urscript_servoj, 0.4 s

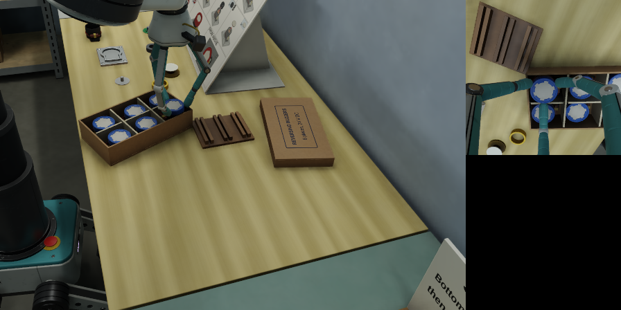R joints 75 39 -101 105 -108 74 68, 416 -96 59, 1 0 -100, -100 -3 -1, 40, tips 0 -25 199, 23 14 200, -23 14 199. Torso joints 460. Base. Camera 370 -902 624, 16 74 -66, 98 -16 6
servoj([1.3049, 0.6893, -1.7549, 1.8362, -1.8846, 1.2876, 1.1814])
rq_move(197)
set_thumb([0.000, -0.025, 0.199])
set_index([0.023, 0.014, 0.200])
set_middle([-0.023, 0.014, 0.199])
set_torso([0.460])
set_base([0.000, 0.000, 0.0000])

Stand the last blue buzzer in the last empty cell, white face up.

rq_move(189)
set_thumb([0.000, -0.028, 0.199])
set_index([0.026, 0.015, 0.200])
set_middle([-0.025, 0.015, 0.200])
